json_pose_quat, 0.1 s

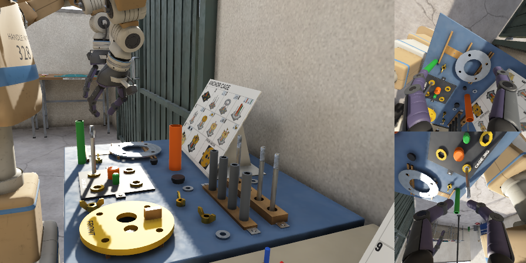R 277 34 200, -21 44 -87, -90 -43 0, 26, tips 0 -22 146, 0 21 146. L 306 301 221, 0 0 -100, 86 50 0, 126, tips 0 75 146, 0 -74 147. Base. Camera 183 -869 367, 38 89 -24, 92 -38 3
{"right": {"position": [0.277, 0.034, 0.200], "rotation": [0.135, -0.820, 0.515, 0.211], "gripper": 0.026, "thumb": [0.000, -0.022, 0.146], "index": [0.000, 0.021, 0.146]}, "left": {"position": [0.306, 0.301, 0.221], "rotation": [0.000, 0.499, 0.867, -0.001], "gripper": 0.126, "thumb": [0.000, 0.075, 0.146], "index": [0.000, -0.074, 0.147]}, "base": [0.000, 0.000, 0.000]}

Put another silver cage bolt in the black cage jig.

{"right": {"position": [0.327, 0.005, 0.205], "rotation": [0.151, -0.774, 0.582, 0.199], "thumb": [0.000, -0.021, 0.146], "index": [0.000, 0.022, 0.146]}, "left": {"position": [0.306, 0.300, 0.221]}}
